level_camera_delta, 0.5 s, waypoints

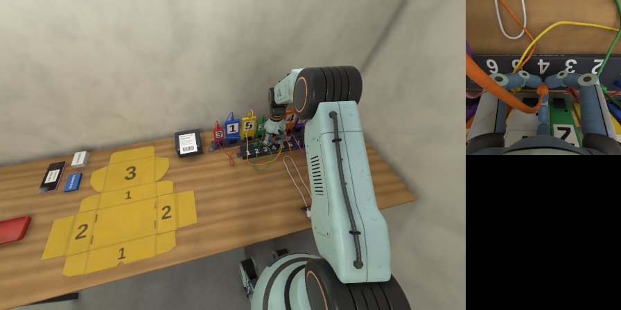R 198 683 560, 7 99 -12, -95 10 29, 9, tips 0 -12 131, 10 6 130, -12 7 131. Base. Camera 1509, 0 82 58, 100 0 0

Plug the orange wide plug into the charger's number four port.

R501514503504500501491t500507496i490494494m510494492 B500500500
